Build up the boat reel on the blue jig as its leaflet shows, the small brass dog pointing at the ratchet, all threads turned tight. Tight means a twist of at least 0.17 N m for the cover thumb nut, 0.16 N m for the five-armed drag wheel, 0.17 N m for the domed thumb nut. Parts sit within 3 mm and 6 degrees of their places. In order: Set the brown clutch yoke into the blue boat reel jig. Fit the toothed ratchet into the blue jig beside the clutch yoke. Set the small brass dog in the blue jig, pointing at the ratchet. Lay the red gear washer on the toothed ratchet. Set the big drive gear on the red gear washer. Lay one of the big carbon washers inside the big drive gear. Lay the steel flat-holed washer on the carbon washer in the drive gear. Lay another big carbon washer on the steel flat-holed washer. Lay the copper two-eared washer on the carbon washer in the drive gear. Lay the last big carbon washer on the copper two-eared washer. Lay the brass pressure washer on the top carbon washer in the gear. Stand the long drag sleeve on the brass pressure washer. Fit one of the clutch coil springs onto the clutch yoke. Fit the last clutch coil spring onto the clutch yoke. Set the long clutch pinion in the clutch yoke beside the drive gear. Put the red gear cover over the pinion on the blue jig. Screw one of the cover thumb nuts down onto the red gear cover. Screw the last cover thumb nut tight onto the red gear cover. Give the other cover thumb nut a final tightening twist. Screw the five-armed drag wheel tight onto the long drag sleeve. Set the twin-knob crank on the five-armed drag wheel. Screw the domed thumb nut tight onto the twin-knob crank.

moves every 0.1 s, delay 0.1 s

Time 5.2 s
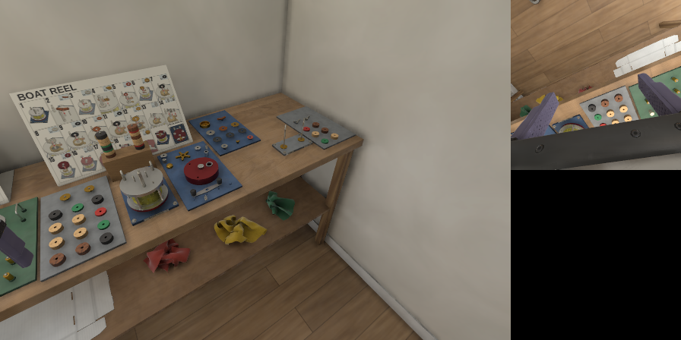C541 R400584293500600500406500465110e418544206 E479541

hold
E489508
E464526
E432549
E408567
E404570
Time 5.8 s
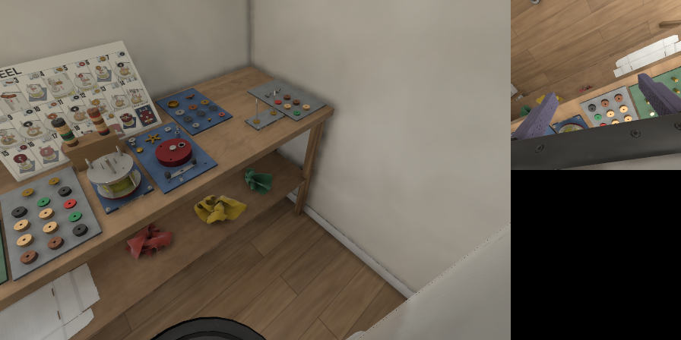C548 R391582276500600500414500449110e424542194 E469548

E422557
hold
hold
hold
hold
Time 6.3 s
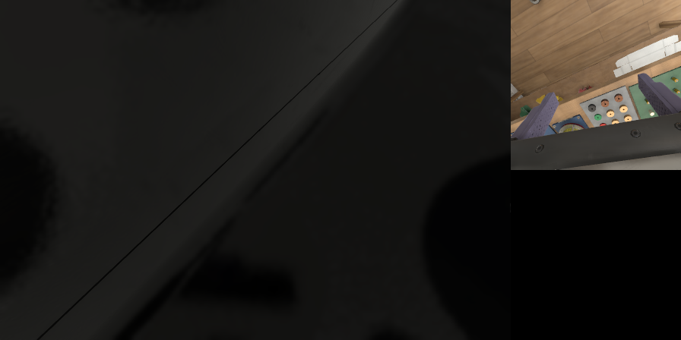C562 R382578243500600500435500424110e440538176 E450562

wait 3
E504499
E522494
E551486
E585477
E615468
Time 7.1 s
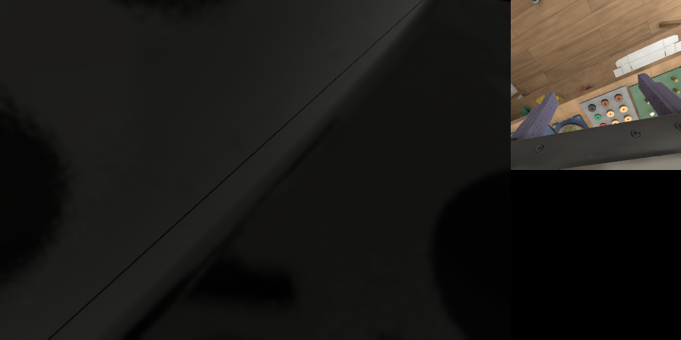C561 R383578252500600500429500430110e435538181 E455561

E637462
E647459
E645459
E632463
E608470
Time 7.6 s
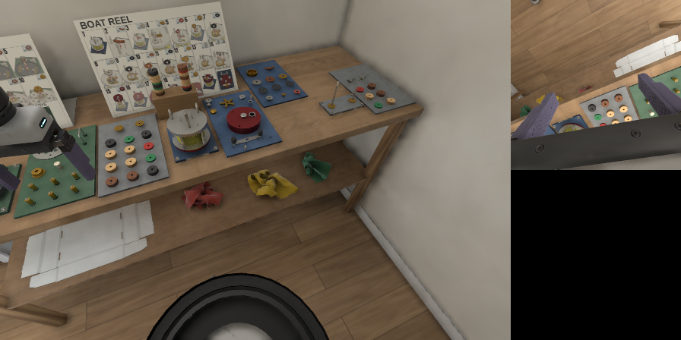C550 R421581320500600500400500492110e415541232 E495549

E575479
hold
hold
hold
hold
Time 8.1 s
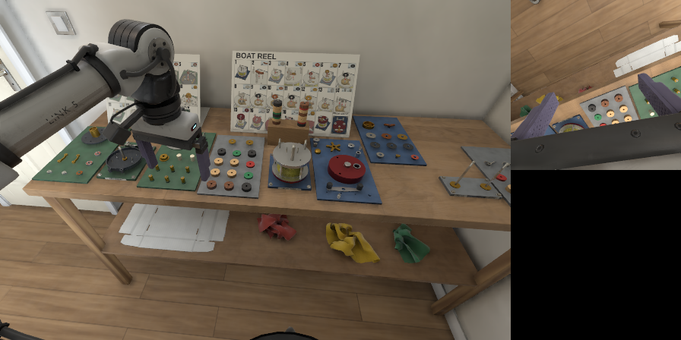C543 R462583341500600500405500532110e422544263 E518543

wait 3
B501499500
B503497501
B506493502
B510488503
B514484505
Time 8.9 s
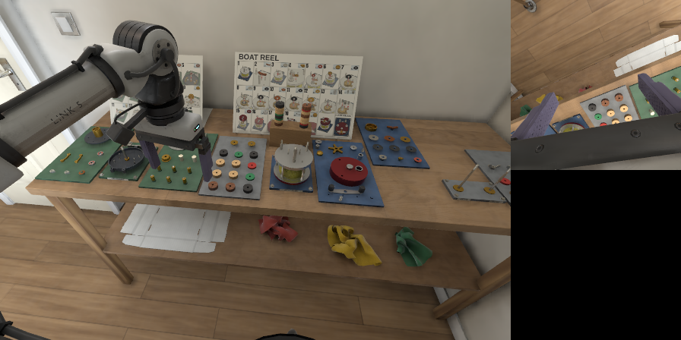C543 R463583342500600500405500532110e422544263 E518543

B518481506
B521477507
B524473508
B527470509
B529468509
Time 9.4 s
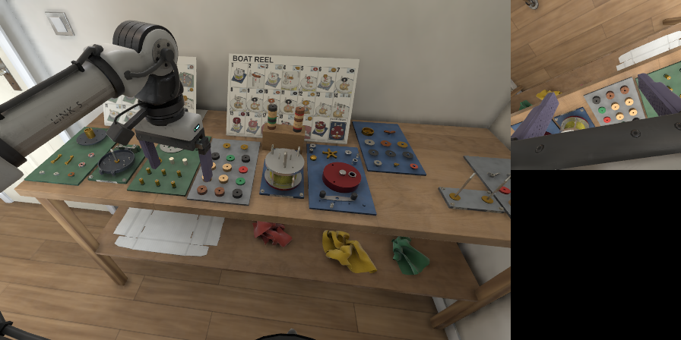C543 R463583342500600500405500532110e422544263 E518543

B531465510
B534463511
B536461512
B537459512
B538458513
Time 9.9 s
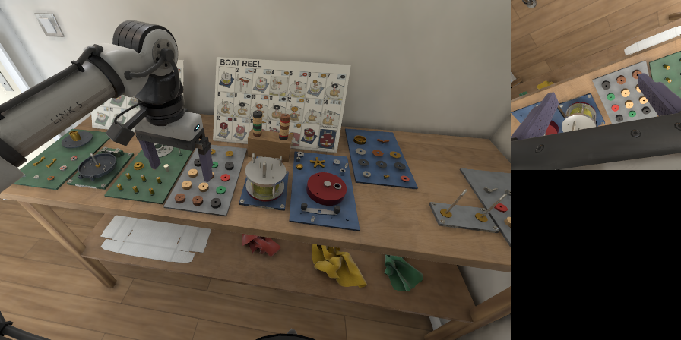C543 R463583342500600500405500532110e422544263 E518543

B539457513
B540456513
B540456513
B540457513
B539457513
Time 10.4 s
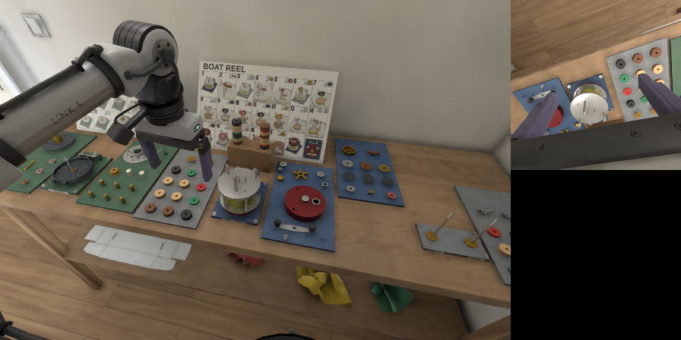C543 R463583342500600500405500532110e422544263 E518543

B538458513
B537459512
B535461511
B533464511
B531466510
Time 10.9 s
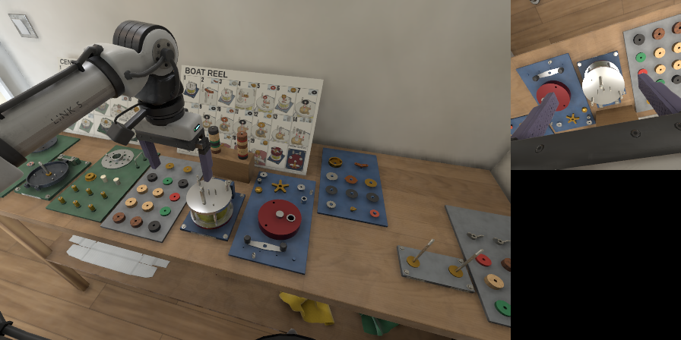C543 R463583342500600500405500532110e422544263 E518543

B529469509
B526471509
B523475508
B519478507
B516482505
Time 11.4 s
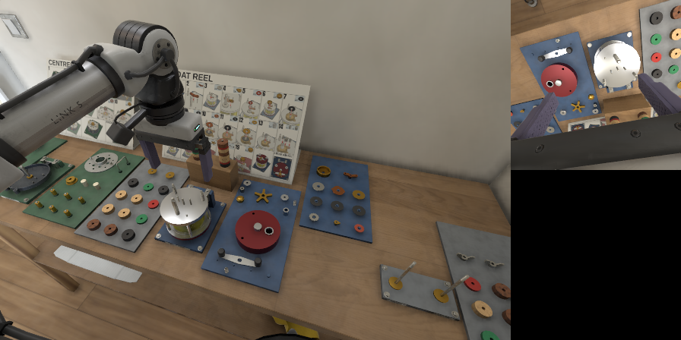C543 R463583342500600500405500532110e422544263 E518543

B513486504
B509490503
B505494502
hold
hold
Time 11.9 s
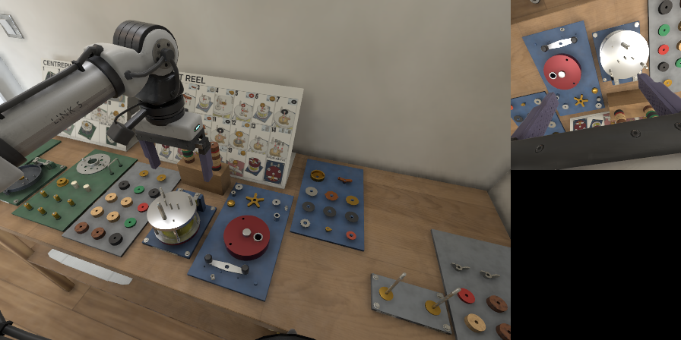C543 R463583342500600500405500532110e422544263 E518543

hold
hold
hold
R506503503500500500460
R514506507500500500460
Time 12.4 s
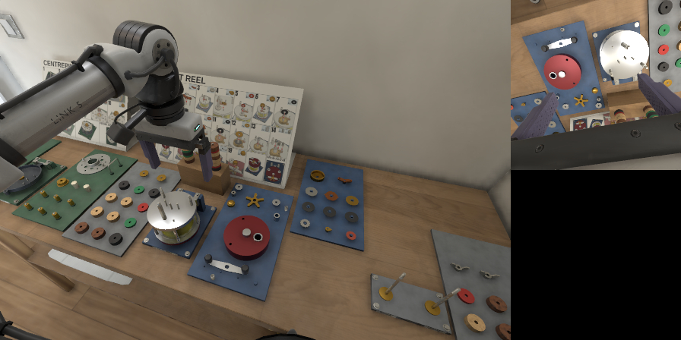C543 R463583342500600500405500532110e422544263 E518543

R526511512500500500460
R537516517
R546520522500500500460e513498538
R551522524500500500473e518498544
R552523525e521501546
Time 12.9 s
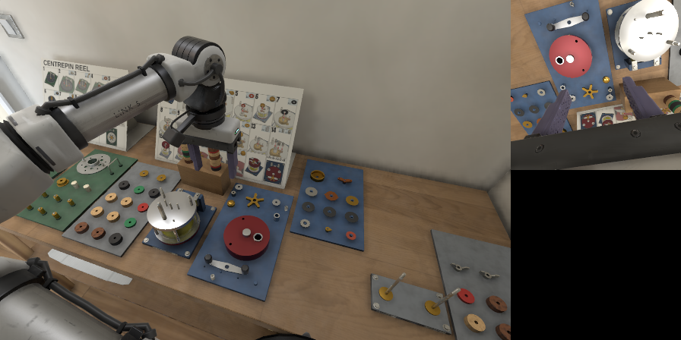C543 R481592350500600500405500532064e426544277 E518543

R553523525e524504547
R553523525e527505546
R553523525e530507545
R553524525e533509543
R553524525e536511541
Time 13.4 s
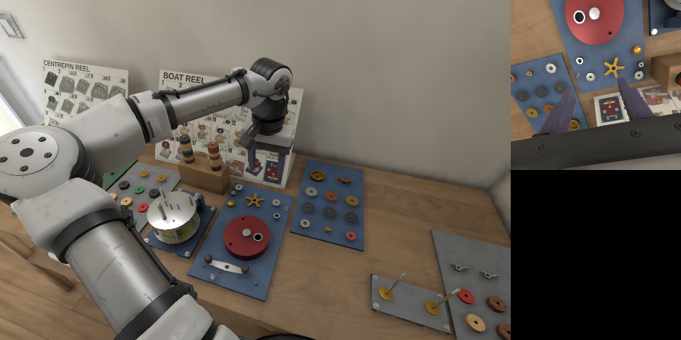C543 R510604363499600499405500532059e440546302 E518543

R552524525e539512539
R552524525501499499500e541515537
R552524525e544515534
R552524525e547516531
R553524525e550517528
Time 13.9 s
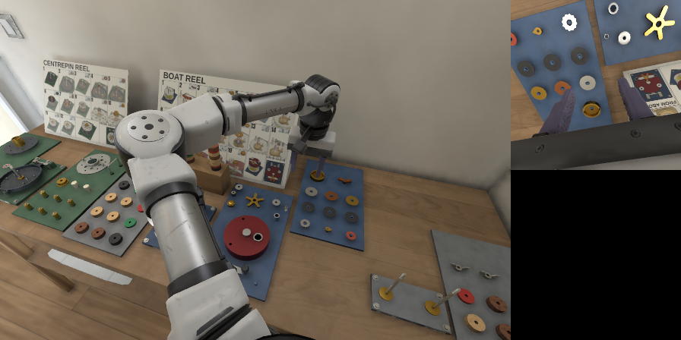C543 R539617376500600500405500532059e462552323 E518543

R552525525e551519524
R551526525e553520520
R550527524500499500500e556522516
R546525522e553522511
R540523519e549520507
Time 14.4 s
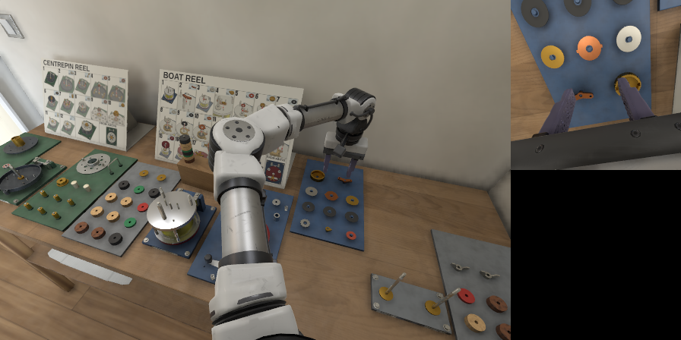C543 R566631389499600499405500531059e491562335 E518543

R527518514e533514502
R514513508e519509501
R505507504
hold
hold
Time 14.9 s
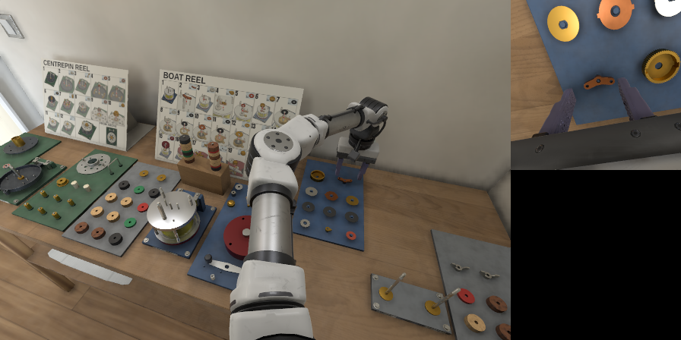C543 R577639394499600500405499531059e508570337 E518543

hold
hold
R498505502500501499500
R496511502
R497513502
R499512501
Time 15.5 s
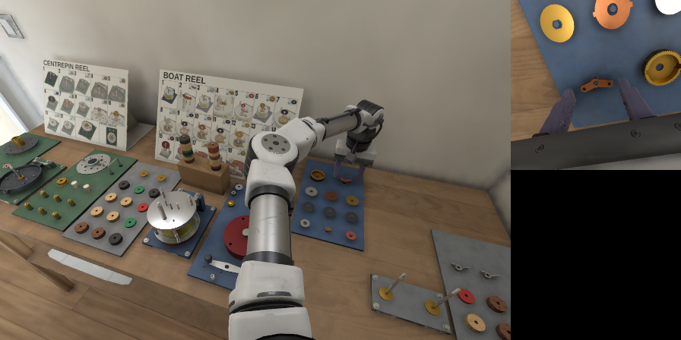C543 R576641394500600500405500532059e507571337 E518543

R499507500
hold
R500500500
hold
R500500500500500500483
R500500500
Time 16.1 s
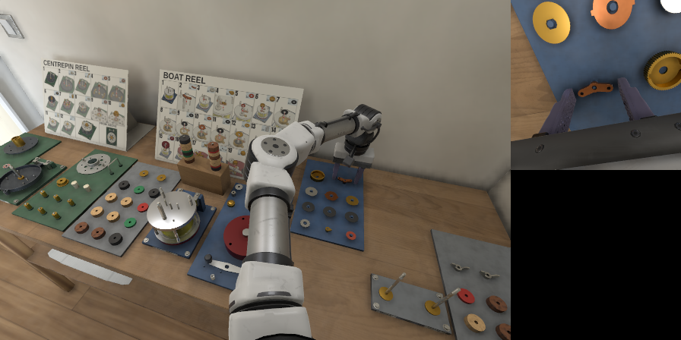C543 R576644395500600500405500532059e507573337 E518543

hold
hold
R500499500
R500495500
R499488499
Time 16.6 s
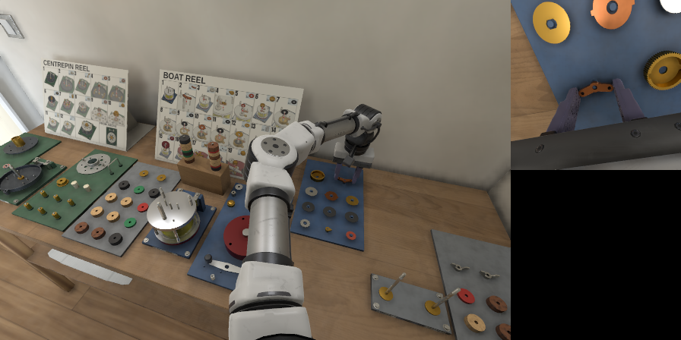C543 R576644395500600500405500532046e507573337 E518543

R494480498
R485474495e482482499
R470473490e464479496
R456474486e451480493
R447478483e444481488
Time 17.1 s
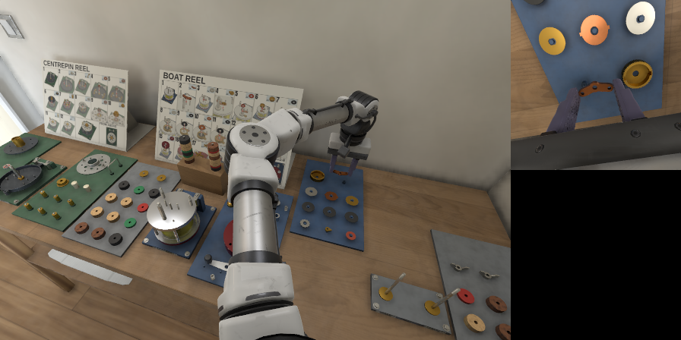C543 R566632392500600501405500532046e498566336 E518543

R444481481e444482484
R443484480e445485480
R442485480e446488476
R442487480e449489473
R442489480e452490470
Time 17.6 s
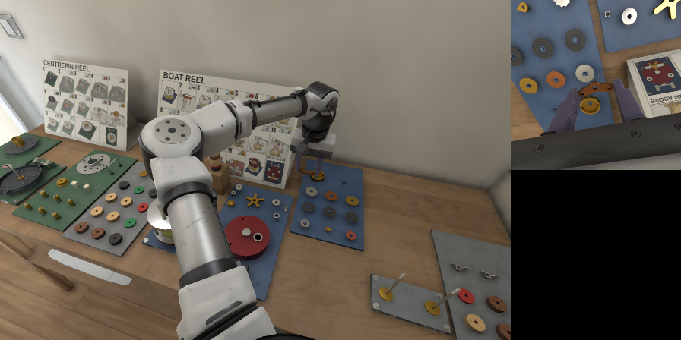C543 R536622382501600500405501532046e468557327 E518543

R442489481500501501500e455491467
R441490480e457493464
R441490480e460494462
R441491480e463495460
R442492481e466497459
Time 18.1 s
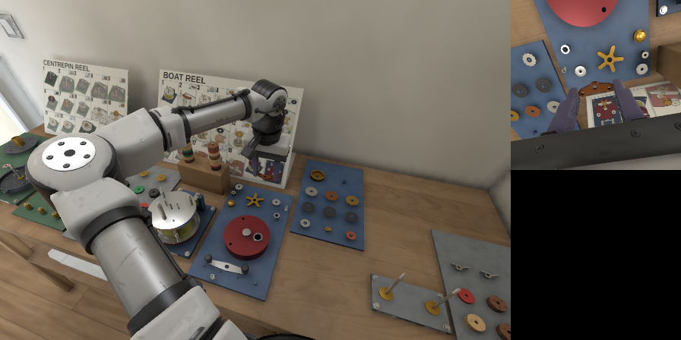C543 R504616371500600501405500532046e443552308 E518543

R442493480e470497458
R442493480e473497457
R441493480e476499457
R441495480e480501459
R442496480e483502459
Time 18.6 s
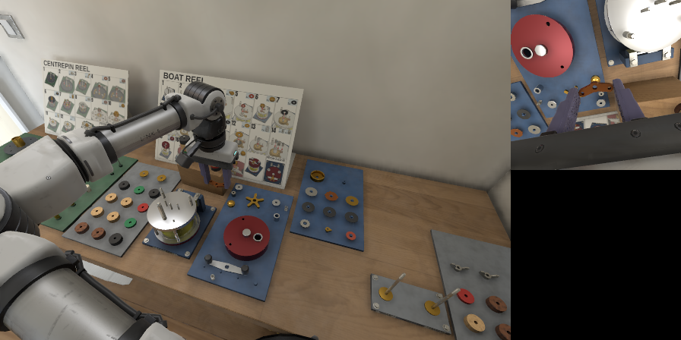C543 R473613360500600501405500532046e427551285 E518543

R446497482e487502464
R452499483e490503469
R464502488e493504478
R477506492e496504487
R489511497
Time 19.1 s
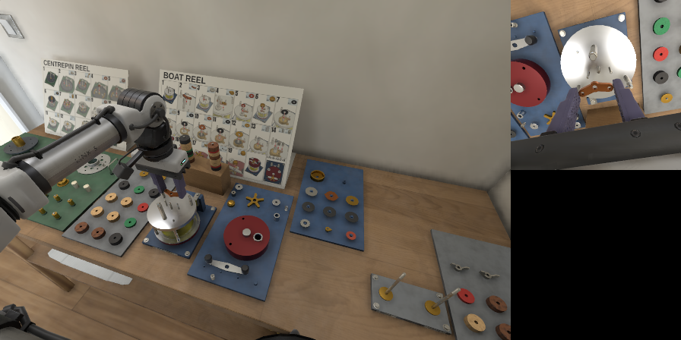C543 R448612352500600500405500532046e420553267 E518543

R497513500
R500508500
hold
hold
hold
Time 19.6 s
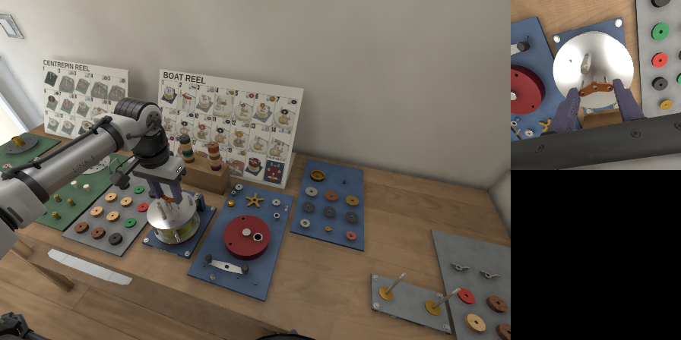C543 R446616352500600500405500532046e419555265 E518543

R501503500
R502505499
R502506499
R500506499
R500509500
R500512500
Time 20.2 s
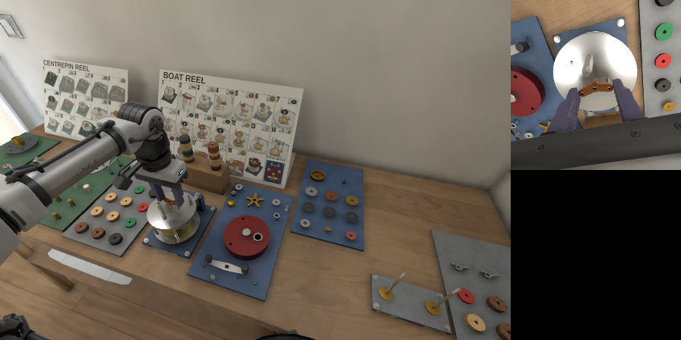C543 R447618351500600500405500532046e418556265 E518543

R500512500
R500509500
R500505500
hold
hold
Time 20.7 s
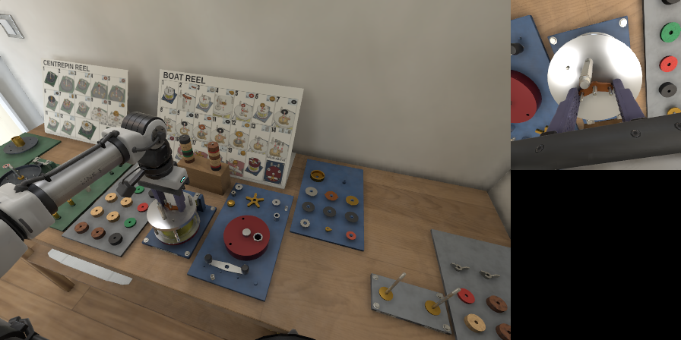C543 R447624351500600500405500532046e418559265 E518543

hold
R500500500500500500510
R500500500500500500506
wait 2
R500496500e501494500
R500490500
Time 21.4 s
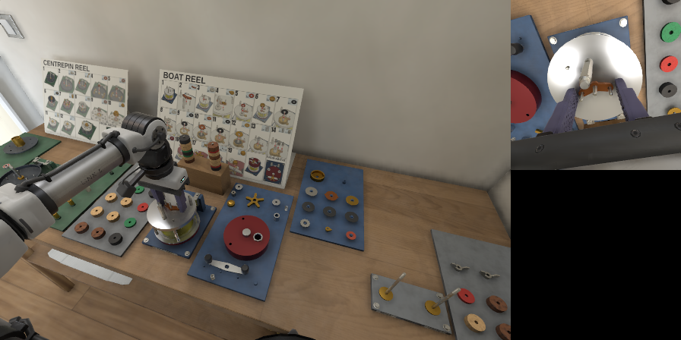C543 R447624351500600500405500532052e418559265 E518543

R500481500
R502471500
R511468500e505483502
R524473500e506482506
R540481500500498500500e507485512
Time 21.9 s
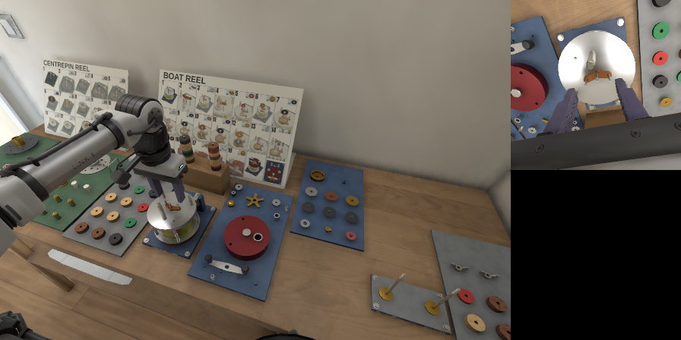C543 R449612351500600500405500532052e419553265 E518543

R552490501500497500500e509488520
R558498501499497500500e511491527
R560503501500496500500e512494530
R560508500500496499500e514494531
R560511500500496499500e517495534
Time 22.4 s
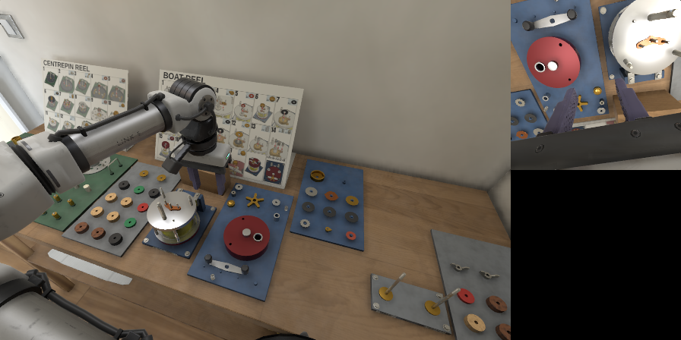C543 R476608351499600500404499527052e425547277 E518543

R559514501500496500500e518502538
R558517501500496500500e517518542
R557519501500496499500
R556522501500495499500
R554526501500496500500
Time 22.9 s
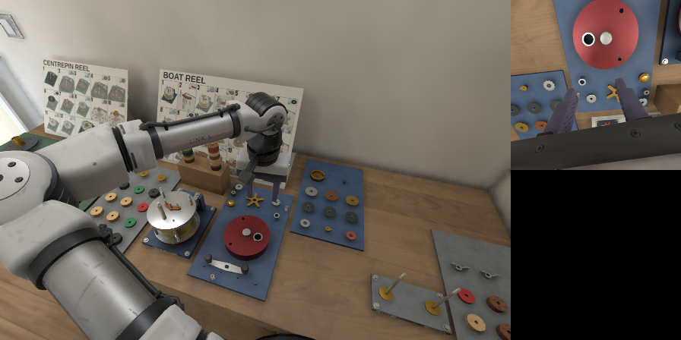C543 R508616351500600500402500520052e435550298 E518543

R552530501500496500500e532510538
R545533501500497499500e529513532
R535535500500498499500e525517526
R523532500e516515517
R511523500501499500500e508512509
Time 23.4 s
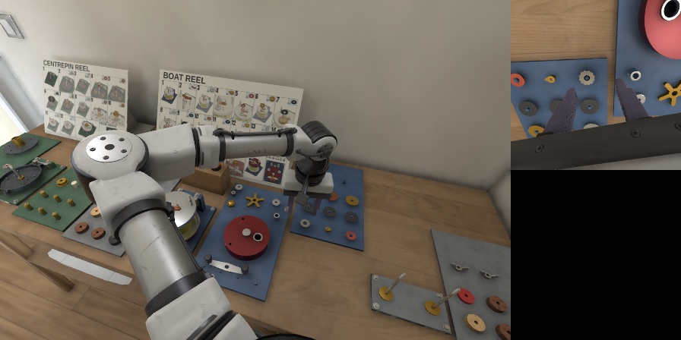C543 R533632351500600499401500514052e451557317 E518543

R503513500e502506503
R501505500
hold
hold
hold
hold
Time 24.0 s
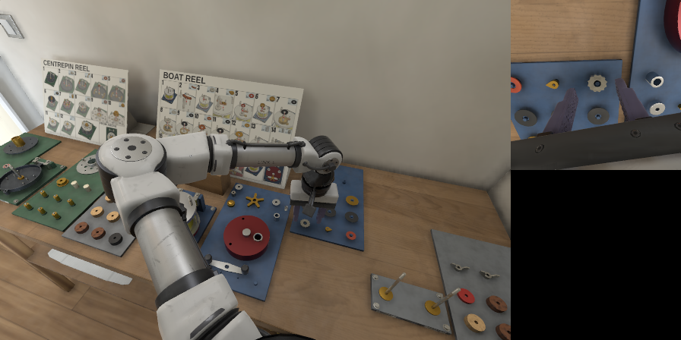C543 R536639351500600500401500513052e454560319 E518543

R499500500
hold
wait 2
R499501500500500500488
R499503500
R499506499
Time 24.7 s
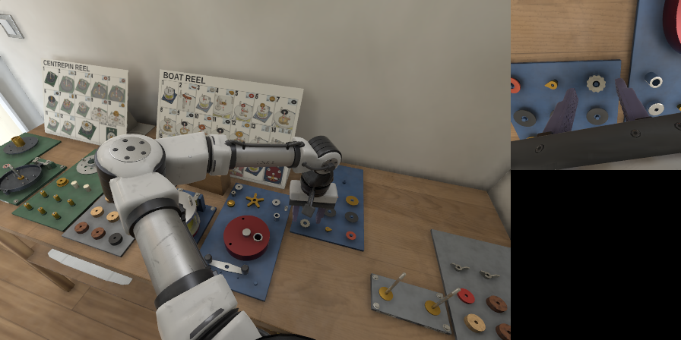C543 R536639351500600500401500513052e453560319 E518543

R499508499
R499509499
R500508500
R500505500
hold
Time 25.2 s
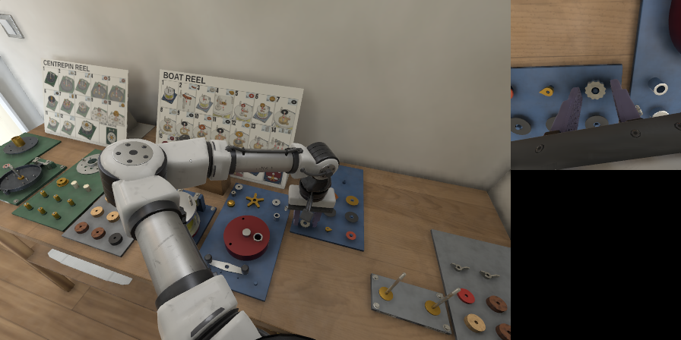C543 R536643351500600500401500513040e453562320 E518543

hold
hold
R500500500500500500483
hold
hold
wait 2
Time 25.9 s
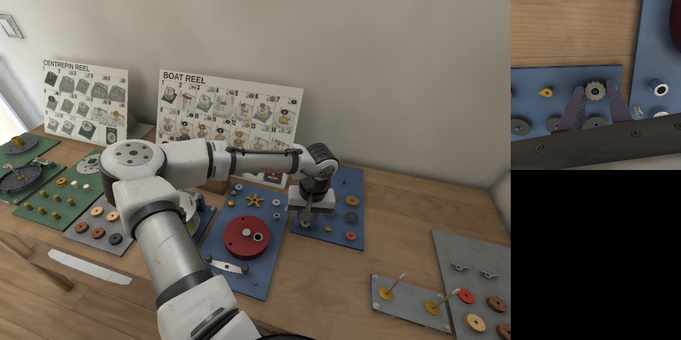C543 R535644351500600500401500513027e453563320 E518543

hold
R500498500
R500493500
R500485500
R498475500
R489469499500499500500e491482489
